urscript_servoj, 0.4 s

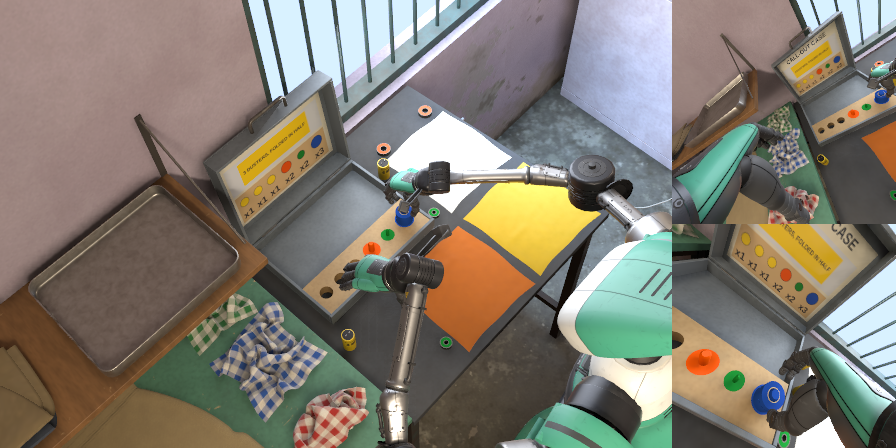R joints 84 35 -83 64 -127 56 -133, 705 -232 96, 0 0 -100, 99 -15 0, 52, tips 15 14 124, 23 81 125, 6 81 125, -10 40 65, -21 39 59. L joints 110 44 -69 108 73 -97 59, 513 124 395, 0 0 -100, -100 0 0, 96, tips 15 12 123, 21 -106 124, 4 -106 125, -13 -107 122, -28 -104 102. Torso joints 221. Base. Camera 37 689 1751, 39 -39 -83, -80 -59 -10
servoj([1.4626, 0.6110, -1.4452, 1.1231, -2.2115, 0.9742, -2.3163]) # right
rq_move(116) # right
set_thumb([0.015, 0.014, 0.124]) # right
set_index([0.023, 0.081, 0.125]) # right
set_middle([0.006, 0.081, 0.125]) # right
set_ring([-0.010, 0.040, 0.065]) # right
set_little([-0.021, 0.039, 0.059]) # right
servoj([1.9113, 0.7765, -1.2092, 1.8916, 1.2750, -1.6970, 1.0375]) # left
rq_move(0) # left
set_thumb([0.015, 0.012, 0.123]) # left
set_index([0.021, -0.106, 0.124]) # left
set_middle([0.004, -0.106, 0.125]) # left
set_ring([-0.013, -0.107, 0.122]) # left
set_little([-0.028, -0.104, 0.102]) # left
set_torso([0.221])
set_base([0.000, 0.000, 0.0000])

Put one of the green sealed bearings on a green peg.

servoj([1.4743, 0.6568, -1.4462, 1.2436, -2.2271, 1.0222, -2.2706]) # right
rq_move(117) # right
set_thumb([0.015, 0.013, 0.124]) # right
set_index([0.023, 0.080, 0.125]) # right
set_middle([0.006, 0.080, 0.125]) # right
set_ring([-0.010, 0.040, 0.066]) # right
set_little([-0.021, 0.040, 0.059]) # right
servoj([1.9115, 0.7771, -1.2090, 1.8928, 1.2751, -1.6973, 1.0381]) # left
